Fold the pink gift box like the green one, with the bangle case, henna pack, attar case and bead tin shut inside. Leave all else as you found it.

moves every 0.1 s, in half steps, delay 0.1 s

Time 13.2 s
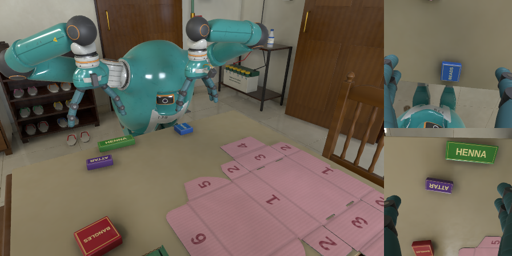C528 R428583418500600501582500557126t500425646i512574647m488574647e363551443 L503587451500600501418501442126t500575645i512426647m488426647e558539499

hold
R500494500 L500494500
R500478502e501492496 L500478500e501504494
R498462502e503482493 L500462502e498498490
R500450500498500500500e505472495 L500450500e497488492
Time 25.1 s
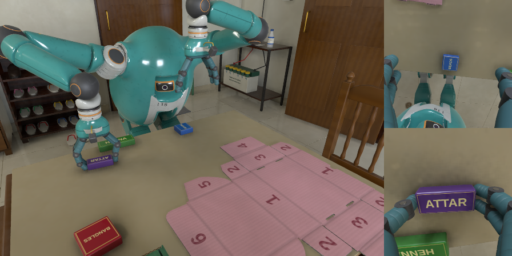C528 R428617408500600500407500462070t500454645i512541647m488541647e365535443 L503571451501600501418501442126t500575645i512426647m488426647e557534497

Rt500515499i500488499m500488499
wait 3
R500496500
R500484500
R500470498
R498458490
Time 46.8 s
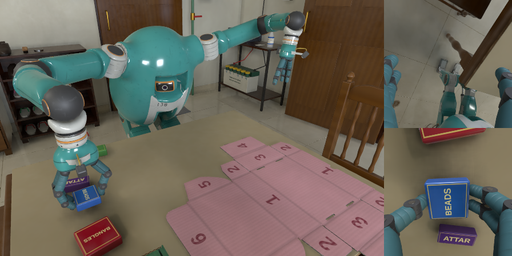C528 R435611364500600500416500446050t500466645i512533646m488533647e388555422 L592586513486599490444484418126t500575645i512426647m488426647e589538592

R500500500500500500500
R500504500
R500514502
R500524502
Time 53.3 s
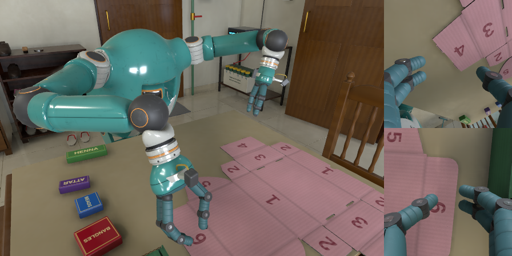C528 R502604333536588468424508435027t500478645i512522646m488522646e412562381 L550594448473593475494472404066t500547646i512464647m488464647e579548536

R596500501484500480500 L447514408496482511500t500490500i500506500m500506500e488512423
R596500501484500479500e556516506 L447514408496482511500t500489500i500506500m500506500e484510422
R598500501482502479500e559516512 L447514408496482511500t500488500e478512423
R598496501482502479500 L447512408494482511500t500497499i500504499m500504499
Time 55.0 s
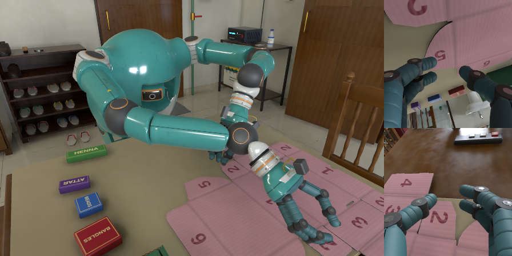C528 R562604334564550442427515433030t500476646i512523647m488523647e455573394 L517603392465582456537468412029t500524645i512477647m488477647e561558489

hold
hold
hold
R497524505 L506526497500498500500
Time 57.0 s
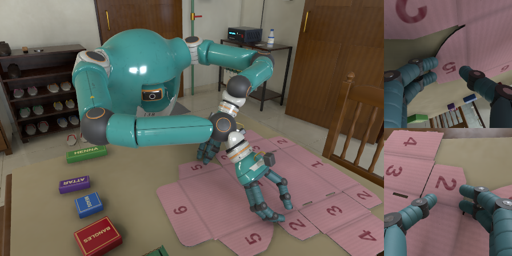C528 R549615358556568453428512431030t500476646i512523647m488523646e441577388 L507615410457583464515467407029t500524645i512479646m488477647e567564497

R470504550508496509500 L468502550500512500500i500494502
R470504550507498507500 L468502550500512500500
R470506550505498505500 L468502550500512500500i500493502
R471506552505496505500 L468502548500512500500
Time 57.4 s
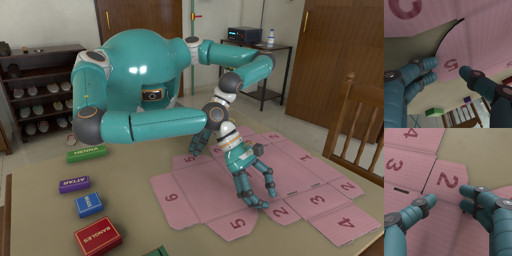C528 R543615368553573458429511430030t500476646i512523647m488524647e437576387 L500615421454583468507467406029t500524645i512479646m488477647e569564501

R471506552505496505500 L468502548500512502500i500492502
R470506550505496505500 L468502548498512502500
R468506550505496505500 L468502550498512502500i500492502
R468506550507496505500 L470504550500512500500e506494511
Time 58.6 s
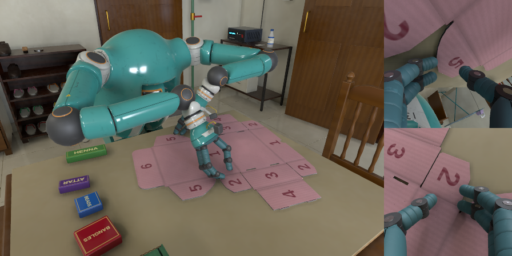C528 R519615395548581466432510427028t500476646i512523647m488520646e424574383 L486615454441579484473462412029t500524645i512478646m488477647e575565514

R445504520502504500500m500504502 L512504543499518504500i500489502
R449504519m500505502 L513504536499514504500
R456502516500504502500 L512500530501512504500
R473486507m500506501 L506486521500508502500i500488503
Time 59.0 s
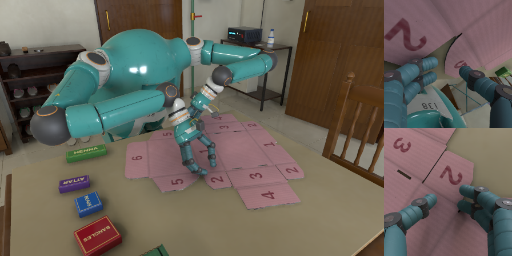C528 R508615399548581465431510429028t500476646i512523647m488520647e416574382 L488614463437577490464460416029t500524645i512478646m488477647e577567521

R487468498 L500468510500506502500
R499448494502502500500m500502500 L497450505i500496501e502468500
R499444492m500499500 L497444505500504502500i500506498
R499462494500502500500m500498499 L497462505i500509498
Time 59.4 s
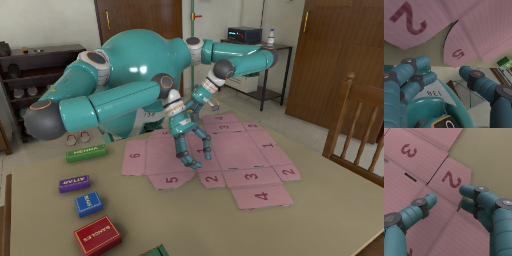C528 R505607399547581465429510430031t500476646i512523647m488525647e414570382 L488607466436577493461460417034t500524645i512468649m488477647e578564523

Rm500498499 L498486502500502500500
hold
hold
hold
hold
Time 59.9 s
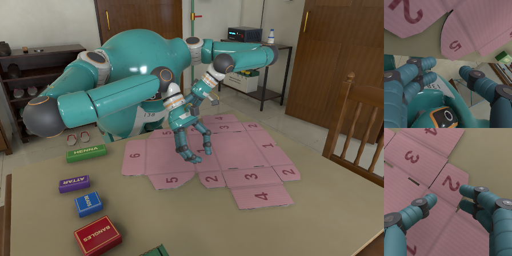C528 R505604399546581464429510430030t500476646i512523647m488523646e414567382 L488603466436576494460460418030t500524645i512476647m488477647e578561523

hold
R502500502
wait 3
B498500495
B492501481
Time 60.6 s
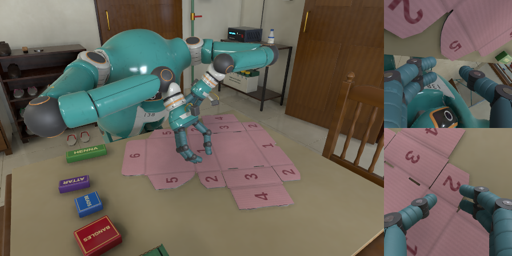C528 R505604399546581464429510430030t500476646i512523647m488523646e414567382 L488603466436576494460460418030t500524645i512476647m488477647e578561523

L498500500 B483503463
B477504449
B475505445
B477504450
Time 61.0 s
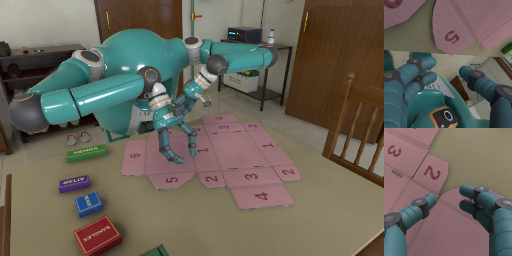C528 R490604398543581460423510438030t500476646i512523647m488523646e398567390 L479603467435576500452460422030t500524645i512476647m488477647e574561514

B483503462
B492501481
hold
hold
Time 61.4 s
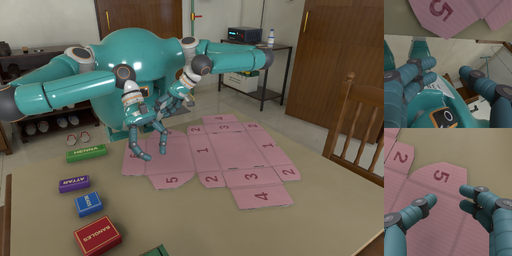C528 R471604400538581455416510447030t500476646i512523647m488523646e379567402 L468603469436577507444460428030t500524645i512476647m488477647e569561506

hold
hold
hold
hold
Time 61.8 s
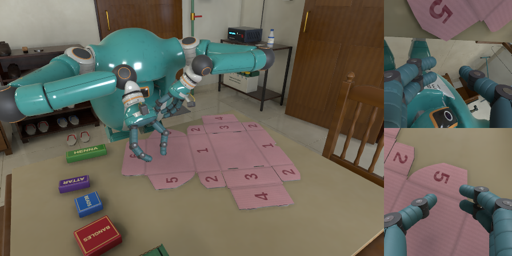C528 R472604400538581456416510446030t500476646i512523647m488523646e380567401 L469603469436576507444460428030t500524645i512476647m488477647e569561506

R519500491517516495500 L509500496500496500500
R536498483537532489500 L519500493500492498500
R543496480544538486500 L523500492502488498500
R541498480544538486500 L523500492501488496500
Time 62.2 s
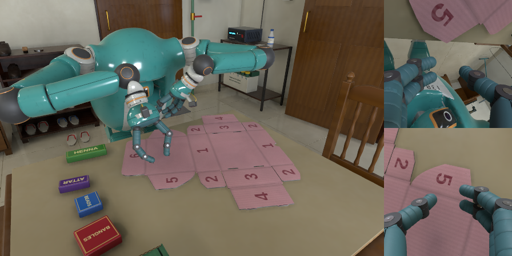C528 R476604398536585462411519458030t500476646i512523647m488523646e383569401 L471603468436577505446460426030t500524645i512476647m488477647e570560507

R541498480544538486500 L521500492501490496500
R541498480542538486500 L521498490500490498500
R541498480542538486500 L523500490500488498500
R541498480542538486500 L523500492502488498500
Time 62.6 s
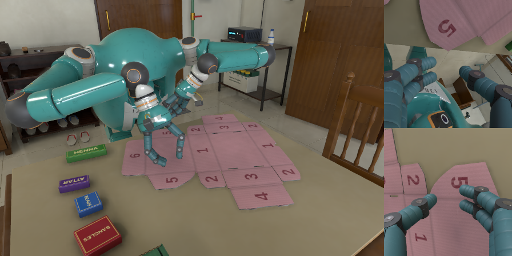C528 R485604394537591481407537494030t500476646i512523647m488523646e391572401 L475603466438578500451461422030t500524645i512476647m488477647e571559511

R539500481542538486500 L521500492502490498500
R539500481542536486500 L521500492501490496500
R539500481542536486500 L523500492499490496500
R541500480544538484500 L523500492500488498500
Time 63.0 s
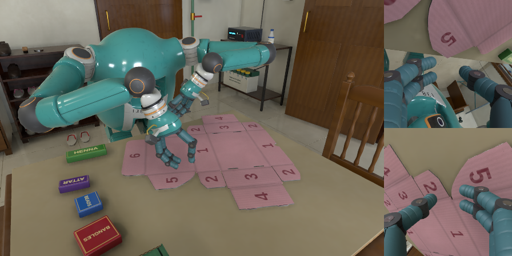C528 R493604391543590499415541532030t500476646i512523647m488523646e398575401 L480603464440580496457463418030t500524645i512476647m488477647e573557515

R541500480544538486500 L521500490502488498500
R538500483540536487500 L519498491502490498500
R523500490523522492500 L513498496
R508500497508508497500 L506500499
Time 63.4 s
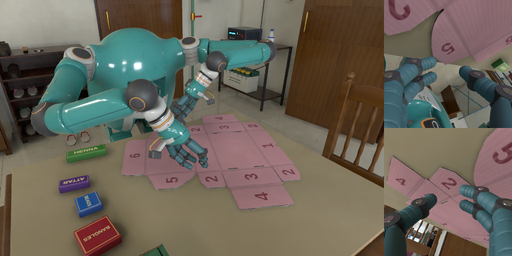C528 R502603387554583514432533566030t500476646i512523647m488523646e404579402 L485603462442581492463464414030t500524645i512476647m488477647e574556518

hold
hold
R500526502 L501526496500496498500
R501550506498498500500 L503550493500494498500
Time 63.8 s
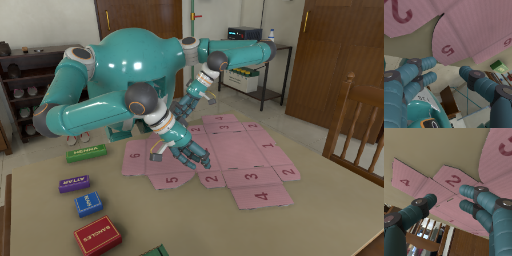C528 R503603386556582515435531570030t500476646i512523647m488523646e404580402 L486603462442581491464464414030t500524645i512476647m488477647e574556519

R503552508 L503552493500494500500
R503536506500498500500 L505538493
R503524508500498500500 L505524493500496500500e497504496
R502516510500496500500 L504514491502494498500
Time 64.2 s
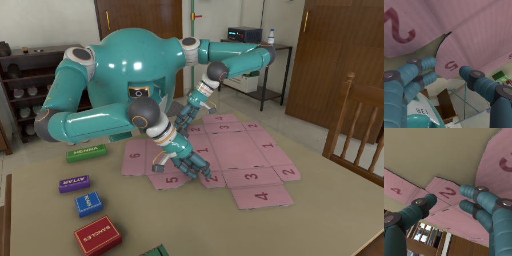C528 R504612388555582515435532569030t500476646i512523647m488523646e403584404 L486613460443581489467465413030t500524645i512476647m488477647e574561518

R496506511500494500500 L504506489502492498500
R490504514500494502500i500501500 L506504491500494500500
R475504521498488502500 L511504506498502500500
R463502531498482502500i500503501 L517502525498508500500
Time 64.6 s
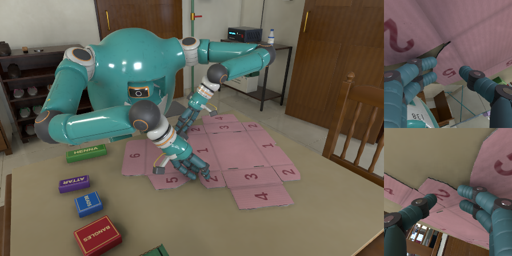C528 R503614390555582517432532566029t500476646i512521646m488523646e403585404 L487614459444582487470465411029t500524645i512477646m488477647e574560518

R456502536498478500500i500505501 L519502537500512500500
R456502538498476500500 L519500537500512502500
R458502538500476502500i500506501 L518500533498512502500i500496501
R460502540500478500500i500507502 L520502531498512502500
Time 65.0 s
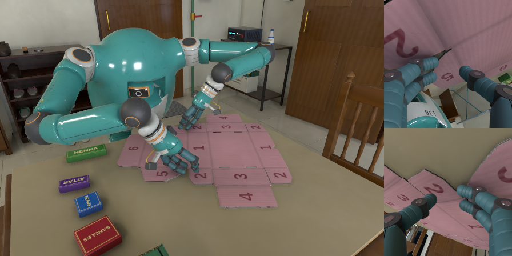C528 R495614397551583523423532555028t500476646i512520646m488523646e395586404 L491615465442581491464465414028t500524645i512479646m488477647e575560525

R458502540500482500500i500507502 L519502527500510502500i500496501
R456502540500484500500i500507502 L517502525500508502500i500495501
R456504540500486500500i500507502 L516502523500506500500
R458504540500488500500i500508502 L516502521500506500500i500494501
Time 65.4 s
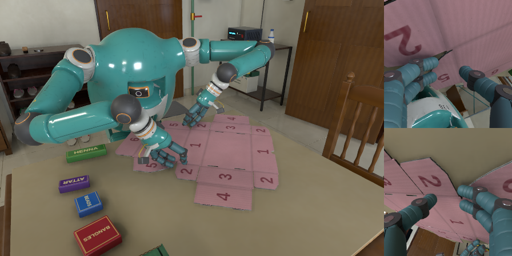C528 R486614406548583530416533543029t500476646i512521646m488523646e388587404 L495614471440580494459463417028t500524645i512479646m488477647e577559532

R458504540500488500500 L516502520500506502500i500494502
R459504542500488500500i500509502 L515502518500504502500i500493502
R461504544502490500500 L515502516500504500500
R463504543502490500500i500510503 L515502516i500492502
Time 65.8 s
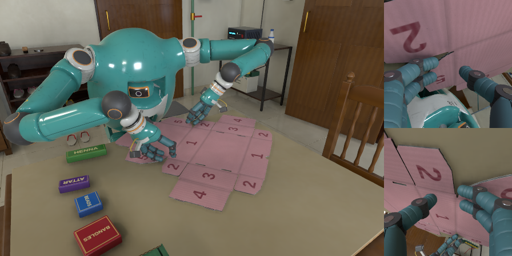C528 R477614415545583533413533536029t500476646i512521646m488523646e380587405 L498614475439579496456462418028t500524645i512479646m488477647e577557538

R463504545500488500500 L515502514500502500500
R464504547500488500500 L514502512500502500500i500492502
R466504549502488500500i500511503 L516502511i500491502
R468504548502488500500 L516502511
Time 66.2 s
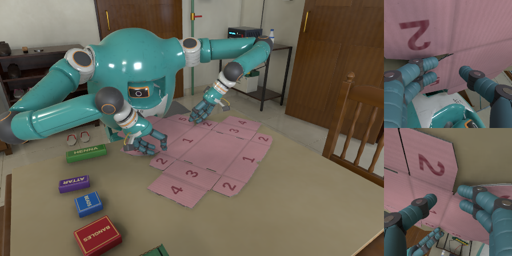C528 R469614424543583536410534529029t500476646i512521646m488523646e373587407 L501614478439579497454462419029t500524645i512479646m488477647e577556542

R468504550502488500500i500512503 L516502509i500491502
R471504552502488500500 L514502510502502500500i500491502
R473506554502488500500i500513503 L516504507i500490502
R475506553502486500500 L516504507500500500500
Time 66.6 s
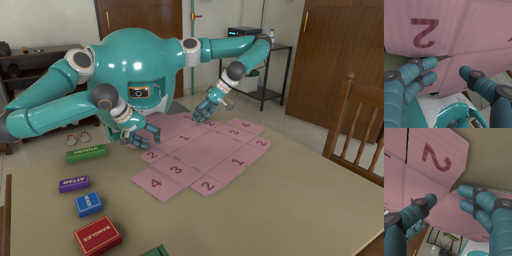C528 R463614434540582540409535521029t500476646i512521646m488523646e367587409 L504614481439579498454462420029t500524645i512478646m488477647e577554545

R477506555504480497500 L517502505500498500500
R479504555506474497500i500514503 L517502503
R484504546506474497500i500515503 L514504501500496498500i500490502
R488500535504478497500 L513500502
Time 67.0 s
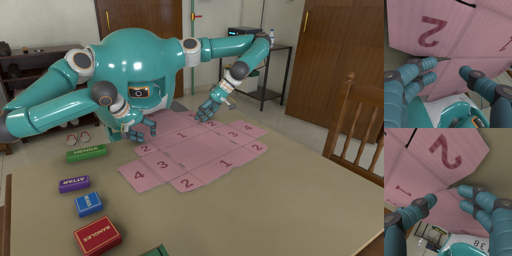C528 R458614445536581547407536509029t500476646i512521646m488523646e366588410 L507614482439579498454462419029t500524645i512477646m488477647e576553548

R487484521 L511482506500500500500
R487468508502494500500 L510464510i500491502
R492472501i500506501 L505470507500502500500i500501500
Ri500493498 Li500506499
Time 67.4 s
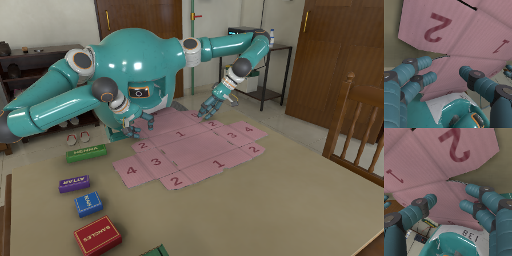C528 R455610450532580551407537499035t500476646i512533649m488523646e366588409 L509610483439579497455462419033t500524645i512469648m488477647e576550552

R500498500i500489498 Li500507498
Li500505499
Ri500495499
hold
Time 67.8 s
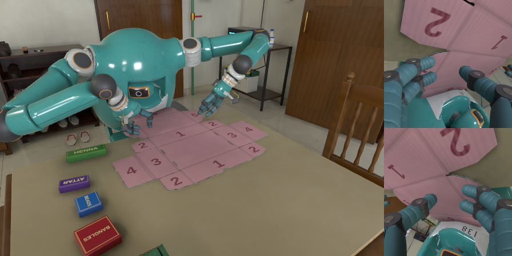C528 R454609450532580552407537499031t500476646i512526647m488523646e366587409 L510609483439579497454462419030t500524645i512475647m488477647e575550552

R514494485496490491500t500491500i500507499m500508500 L490500500t500509500i500492500m500491500
R534484461487474472500t500483500i500516500m500516500 L475500498501500504500t500515500i500486500m500485500
R549478442478462459500t500479500i500520500m500521500 L465498498i500487500
R552476438476460456500i500515500 L461498497501500504500e505504481
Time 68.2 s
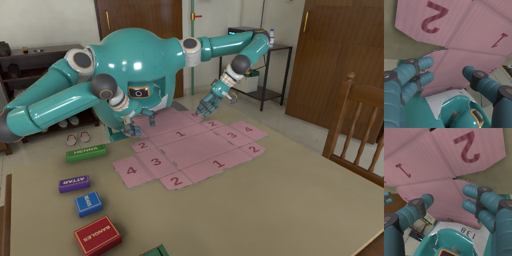C528 R458607447534579551412546489045t500468646i512530647m488530647e368588409 L507609483438579498455462419044t500531645i512470647m488470647e576550551

R554476437478460455500 L459498499501500504500
R554476437478458455500 L461500499501500506500
R552478440476458456500m500501500 L461500499501500506500
R554476437475460454500 L461500499501500506500
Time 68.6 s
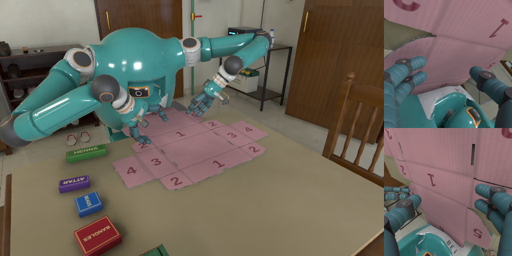C528 R469602433545574550439566457074t500454646i512545647m488545647e376591408 L499608483436577498456461419059t500539645i512462647m488463647e576552546

R554478437475460454500 L461498499501500504500
R552478438475460454500 L461498499501500504500
R554480439478460457500 L461500497501500504500
R556484439478460459500 L459500497501500506500
